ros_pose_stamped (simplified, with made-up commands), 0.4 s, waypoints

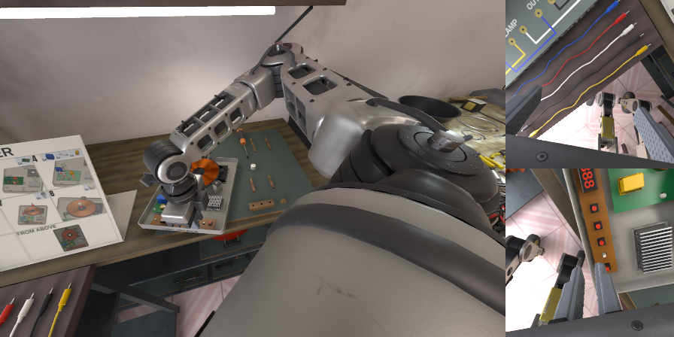R 337 -143 885, 0 0 -100, 55 -84 0, 15. L 403 295 1081, 0 0 -100, 0 -100 0, 110. Base. Head -52 45. Camera 90 -64 1290, 44 -56 -71, -79 -62 0
right_pose: {position: {x: 0.3372, y: -0.1432, z: 0.8845}, orientation: {x: 0.959, y: 0.284, z: -0.001, w: 0.000}}
right_gripper: {position: 0.0146}
left_pose: {position: {x: 0.4032, y: 0.2952, z: 1.0808}, orientation: {x: 1.000, y: 0.000, z: 0.000, w: 0.001}}
left_gripper: {position: 0.1100}
base: {forward: 0.0000, left: 0.0000, turn_left: 0.000}
head: {pan: -0.908, tilt: 0.785}

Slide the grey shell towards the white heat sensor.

right_pose: {position: {x: 0.3354, y: -0.1420, z: 0.8429}, orientation: {x: 0.958, y: 0.287, z: -0.001, w: 0.000}}
left_pose: {position: {x: 0.4030, y: 0.2951, z: 1.0809}, orientation: {x: 1.000, y: 0.000, z: 0.000, w: 0.001}}
